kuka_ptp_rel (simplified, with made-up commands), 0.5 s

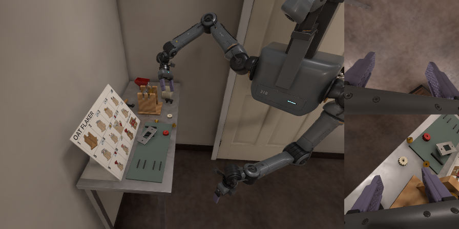R joints 35 126 -73 101 -20 62 -172, 267 -592 994, 40 58 -71, 90 -9 43, 72. L joints 14 -9 -25 76 -24 -90 122, 460 -10 655, 2 -4 -100, -95 30 -3, 94. Torso joints 354. Base. Camera 1025 130 1623, -58 -52 -63, -67 74 0

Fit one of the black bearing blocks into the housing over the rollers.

R: PTP_REL {A1 -30.23, A2 7.37, A3 7.07, A4 -0.25, A5 13.40, A6 10.10, A7 2.94}
L: PTP_REL {A1 -0.17, A2 -0.03, A3 0.06, A4 0.35, A5 -0.06, A6 -0.26, A7 0.00}
SET_torso({t1 -1.3})
